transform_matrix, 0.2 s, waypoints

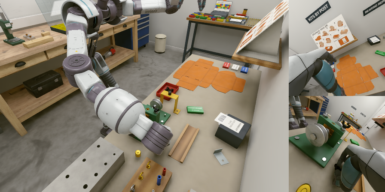R 762 -577 -2, 0 0 -100, 3 100 0, 4, tips 24 40 132, 27 74 134, 9 54 87. L 658 165 462, 0 -1 -100, -100 0 0, 119, tips 22 14 152, 30 -130 154, 6 -130 154. Base. Camera 875 -1007 656, -32 71 -63, 91 42 0
right matrix: -0.999 0.033 0.001 0.762 0.033 0.999 0.002 -0.577 -0.001 0.002 -1.000 -0.002; gripper: 0.004; thumb: 0.024 0.040 0.132; index: 0.027 0.074 0.134; middle: 0.009 0.054 0.087
left matrix: 0.000 -1.000 0.001 0.658 -1.000 0.000 -0.005 0.165 0.005 -0.001 -1.000 0.462; gripper: 0.119; thumb: 0.022 0.014 0.152; index: 0.030 -0.130 0.154; middle: 0.006 -0.130 0.154
base: 0.000 0.000 0.000

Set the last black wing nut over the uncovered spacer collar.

right matrix: -0.999 0.033 0.009 0.762 0.033 0.999 0.002 -0.579 -0.009 0.003 -1.000 -0.006; gripper: 0.000; thumb: 0.024 0.043 0.131; index: 0.027 0.072 0.133; middle: 0.009 0.054 0.083
left matrix: 0.000 -1.000 0.000 0.659 -1.000 0.000 -0.001 0.164 0.001 0.000 -1.000 0.462
